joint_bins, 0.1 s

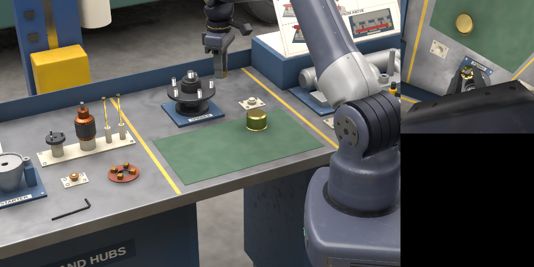R joints 51 50 60 0 71 -39, 417 -438 141, -1 0 -100, 19 98 0, 26. Torso joints 554. Base. Camera 181 1178 910, 16 -85 -51, -99 -16 -4

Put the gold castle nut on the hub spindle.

125 135 112 128 136 92 2 128 128 128 128
